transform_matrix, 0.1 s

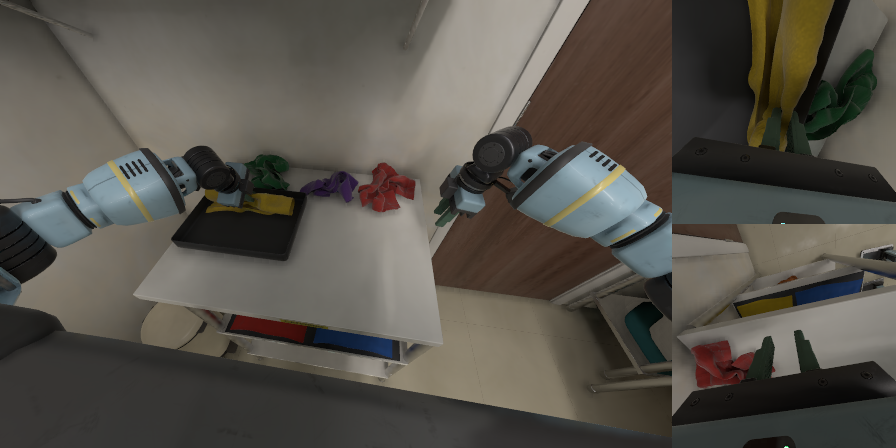R 601 -198 90, 9 16 -98, -100 2 -8, 29. L 645 346 47, 51 0 -86, 86 -1 51, 10. Base. Head 8 50. Camera 177 11 517, 64 9 -76, 15 -99 0
right matrix: -0.008 -0.996 0.087 0.601 -0.986 0.022 0.163 -0.198 -0.164 -0.084 -0.983 0.090; gripper: 0.029
left matrix: 0.005 0.859 0.512 0.645 1.000 -0.006 0.000 0.346 0.003 0.512 -0.859 0.047; gripper: 0.010
base: 0.000 0.000 0.000
head: 0.146 0.867

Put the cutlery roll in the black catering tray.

left matrix: 0.005 0.855 0.519 0.644 1.000 -0.007 0.001 0.346 0.004 0.519 -0.855 0.042; gripper: 0.008
